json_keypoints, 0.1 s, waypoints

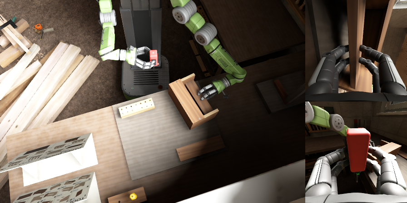R 360 68 1070, 7 98 -16, 100 -7 0, 35, tips 18 -22 144, 18 28 147, -18 29 147, -18 -22 144. L 527 350 895, 42 -86 -29, 13 -26 96, 12, tips 18 13 145, 18 -15 146, -18 -15 146, -18 13 145. Base. Camera 1091 75 2208, -38 -1 -92, 2 100 -2
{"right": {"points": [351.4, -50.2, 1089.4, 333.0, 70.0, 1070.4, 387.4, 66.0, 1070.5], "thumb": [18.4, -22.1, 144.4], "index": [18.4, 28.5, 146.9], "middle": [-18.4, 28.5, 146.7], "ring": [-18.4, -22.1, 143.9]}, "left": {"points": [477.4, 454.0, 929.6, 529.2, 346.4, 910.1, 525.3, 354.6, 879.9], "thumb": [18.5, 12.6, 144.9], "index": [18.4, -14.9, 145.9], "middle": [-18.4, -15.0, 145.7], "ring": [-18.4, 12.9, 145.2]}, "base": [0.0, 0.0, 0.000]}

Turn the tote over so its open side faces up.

{"right": {"points": [351.4, -50.7, 1090.2, 340.0, 68.9, 1071.7, 379.5, 66.2, 1071.9], "thumb": [18.5, 14.8, 124.4], "index": [17.4, -26.6, 111.9], "middle": [-19.4, -25.4, 112.7], "ring": [-18.4, 25.9, 112.0]}, "left": {"points": [481.1, 446.5, 966.3, 530.2, 344.2, 925.9, 526.6, 351.7, 907.7], "thumb": [18.5, -21.4, 121.9], "index": [18.4, 33.4, 107.1], "middle": [-18.4, 34.4, 106.6], "ring": [-18.4, -34.4, 107.0]}, "base": [-0.4, 0.5, 0.000]}
